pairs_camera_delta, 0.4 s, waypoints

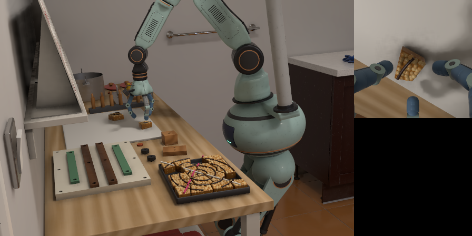R -141 -14 1870, 6 96 29, -40 -24 89, 58, tips 0 -37 146, 32 18 147, -32 18 146. Base. Camera 1418, -6 -96 -28

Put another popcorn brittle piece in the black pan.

position x=+3 y=+28 z=+6 grip=-2 thumb thumb_x=+0 thumb_y=+1 thumb_z=+1 index index_x=+0 index_y=+0 index_z=+1 middle middle_x=+1 middle_y=+0 middle_z=+1 | base forward=+0 left=+0 turn_left=+0.0
